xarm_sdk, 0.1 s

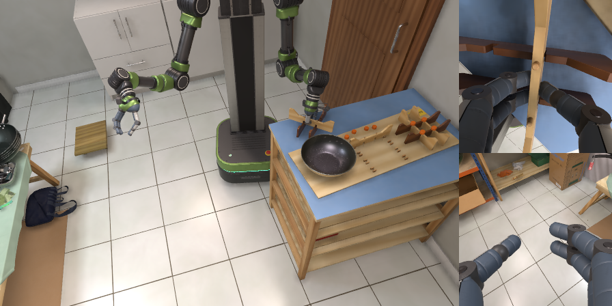R 645 -526 267, 79 -20 -57, -25 -97 0, 32, tips 0 -25 146, 12 24 147, -12 24 147. L 449 311 66, -13 10 -99, 85 -51 -16, 3, tips 0 10 145, 12 -10 146, -12 -10 146. Base. Camera 1598 -10 1206, -65 -6 -76, 1 100 -8
right.set_servo_cartesian([644.7, -525.8, 267.1, -179.9, -55.0, -14.4])
right.set_gripper_position(215)
right.move_thumb(0.0, -25.2, 145.7)
right.move_index(11.5, 23.7, 146.7)
right.move_middle(-11.5, 23.8, 146.9)
left.set_servo_cartesian([449.2, 310.7, 65.8, -170.6, -0.8, 58.9])
left.set_gripper_position(18)
left.move_thumb(0.0, 10.0, 144.6)
left.move_index(11.5, -9.7, 146.3)
left.move_middle(-11.5, -9.9, 145.6)
base.move(0.0, 0.0, 0.0)

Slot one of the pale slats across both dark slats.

right.set_servo_cartesian([644.7, -525.4, 267.3, -179.9, -54.9, -14.3])
right.set_gripper_position(216)
right.move_thumb(0.0, -24.7, 146.2)
right.move_index(11.5, 24.1, 147.0)
right.move_middle(-11.5, 24.1, 147.0)
left.set_servo_cartesian([449.2, 311.2, 65.5, -170.7, -0.8, 58.9])
left.set_gripper_position(0)
left.move_thumb(0.0, -13.2, 132.4)
left.move_index(11.5, 11.1, 135.5)
left.move_middle(-11.5, 8.8, 135.9)
base.move(0.1, 0.0, 0.0)
